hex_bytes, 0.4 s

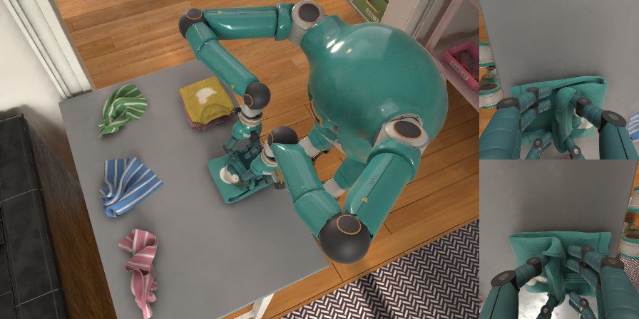R 18 997 588, -17 97 -18, 89 23 39, 26, tips 0 -23 145, 12 22 146, -12 19 146. L 61 998 496, -25 97 1, -89 -22 -39, 24, tips 0 22 145, 12 -19 146, -12 -20 147. Base. Camera 1740, 2 87 50, 100 -2 0

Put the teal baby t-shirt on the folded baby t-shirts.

8087DD7CD6977F58299A18007FF8008008078018008267F97F38247BD9648097DD98780081E8018007E38028007FA805800800800
